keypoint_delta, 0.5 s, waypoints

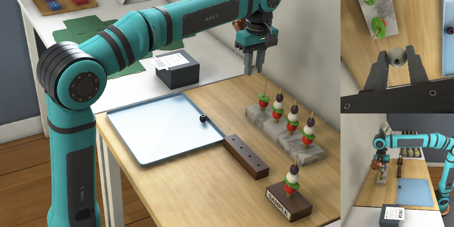R 236 666 1189, 0 100 1, -89 0 -46, 27. Camera 834, 0 57 82, 100 0 0

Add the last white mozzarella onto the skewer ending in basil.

R541496496496500496504500501
